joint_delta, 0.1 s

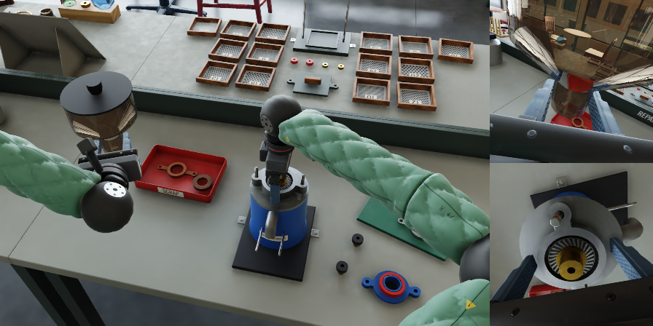R joints 109 37 -106 97 -76 84 -37, 814 -145 188, 0 0 -100, -100 -8 0, 102. L joints 133 36 -121 137 -138 109 -59, 668 180 371, 86 48 -16, 49 -87 0, 47. Torso joints 505. Base. Camera 103 -318 1016, 65 24 -72, 31 -95 -4

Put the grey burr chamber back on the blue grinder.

R505500503498504506499500 L500500500500500500500490 B500500500
